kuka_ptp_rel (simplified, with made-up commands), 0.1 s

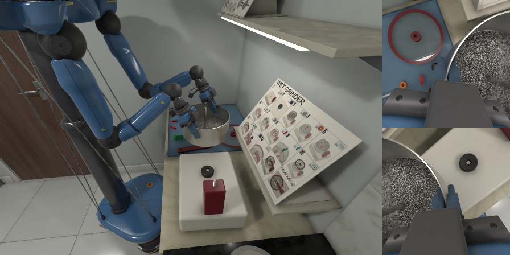R joints -19 -2 125 -23 -102 41, 470 -173 252, 42 -26 -87, -51 -86 1, 9. L joints -17 16 103 7 -89 -11, 589 29 253, 43 -26 -87, -50 -87 1, 8. Torso joints 786. Base. Camera 407 -796 758, 4 80 -59, 100 -8 -4

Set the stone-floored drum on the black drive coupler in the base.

R: PTP_REL {A1 -0.05, A2 -0.03, A3 0.05, A4 -0.03, A5 -0.03, A6 0.03}
R: GRIP(0.0)
L: PTP_REL {A1 0.01, A2 -0.04, A3 0.09, A4 0.01, A5 -0.03, A6 0.00}
L: GRIP(0.3)
SET_base({forward -0.6, left -25.2, turn_left -0.01})
